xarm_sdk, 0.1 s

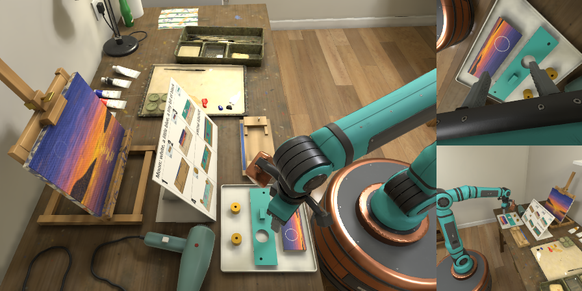R 614 96 105, 0 0 -100, 80 59 0, 65. Base. Camera 811 361 763, -10 -62 -78, -98 21 -4
arm.set_servo_cartesian([614.4, 95.8, 104.5, -179.9, -0.1, 126.4])
arm.set_gripper_position(502)
base.move(0.0, 0.0, 0.0)

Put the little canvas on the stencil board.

arm.set_servo_cartesian([603.1, 100.9, 94.9, -179.8, -0.1, 114.9])
base.move(0.0, -0.1, 0.0)
